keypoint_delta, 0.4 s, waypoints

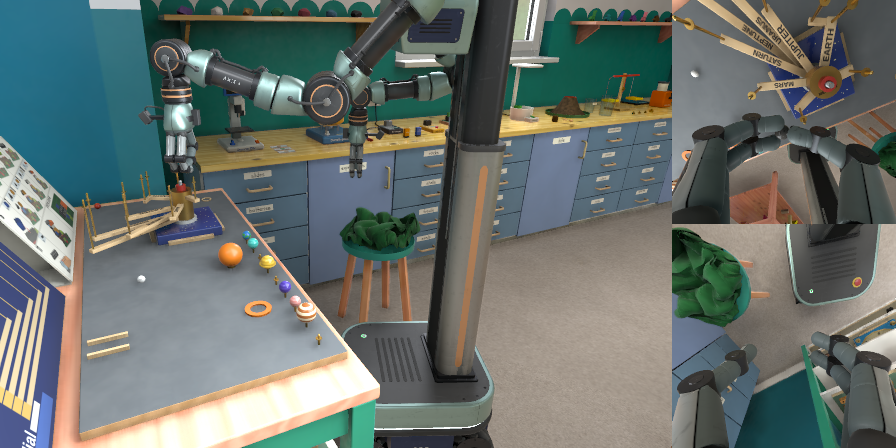R 70 431 1473, 0 100 3, -10 3 -99, 60, tips 0 -39 146, 12 38 146, -12 38 146. L -324 297 989, 0 100 0, 6 0 100, 4, tips 0 12 129, 12 -8 131, -12 -11 131. Base. Camera 477, 0 39 92, 100 -1 0

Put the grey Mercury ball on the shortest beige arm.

R500500500500500505499500496t500500500i500501500m500501500 L452489581499501495500501504t500499499i500500499m500505497 B500500500
